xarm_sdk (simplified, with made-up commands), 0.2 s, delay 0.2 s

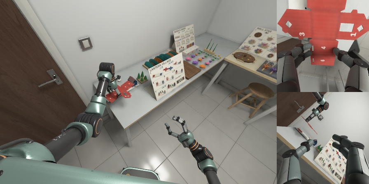R 424 -152 186, 62 74 25, 31 -52 79, 50, tips 0 -34 146, 12 33 147, -12 33 146. L 600 250 178, 1 0 -100, -54 -84 -1, 56, tips 0 36 142, 12 -37 143, -12 -37 143. Base. Camera 130 9 795, 64 8 -77, 13 -99 0
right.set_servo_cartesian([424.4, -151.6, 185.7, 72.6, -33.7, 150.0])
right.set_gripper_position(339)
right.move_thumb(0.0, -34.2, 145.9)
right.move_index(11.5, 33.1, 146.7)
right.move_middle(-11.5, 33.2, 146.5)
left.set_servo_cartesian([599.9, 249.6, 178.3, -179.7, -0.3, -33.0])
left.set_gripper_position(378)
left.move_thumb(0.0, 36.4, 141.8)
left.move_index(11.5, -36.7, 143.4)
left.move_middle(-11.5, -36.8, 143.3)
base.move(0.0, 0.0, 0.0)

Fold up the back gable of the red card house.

right.set_servo_cartesian([424.3, -151.0, 185.9, 72.6, -33.7, 150.0])
right.set_gripper_position(343)
right.move_thumb(0.0, -34.4, 146.0)
right.move_index(11.5, 32.4, 146.6)
right.move_middle(-11.5, 32.5, 146.5)
left.set_servo_cartesian([616.3, 224.0, 177.3, -179.7, -0.4, -33.0])
left.set_gripper_position(274)
left.move_thumb(0.0, 29.2, 140.1)
left.move_index(11.5, -30.8, 142.4)
left.move_middle(-11.5, -30.9, 142.3)
base.move(-15.6, 22.4, 0.1)
